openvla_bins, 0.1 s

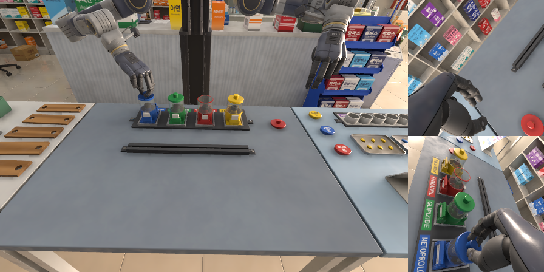R -214 -159 685, -2 76 64, 86 34 -38, 9, tips 15 35 124, 24 59 125, 6 58 125, -10 43 56, -22 42 51. L 331 -167 586, -2 77 64, 36 -59 72, 25, tips 15 -27 124, 23 -67 125, 7 -67 125, -10 -40 66, -21 -39 60. Base. Camera 445, 2 -77 -64

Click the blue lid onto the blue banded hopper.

128 128 128 128 128 128 0 128 128 128 128 128 128 128 128 128 128 128 128 128 128 128 128 128 128 128 128 128 67 128 128 128 128 128 128 128 128 128 128 128 128 128 128 128 128 128 128
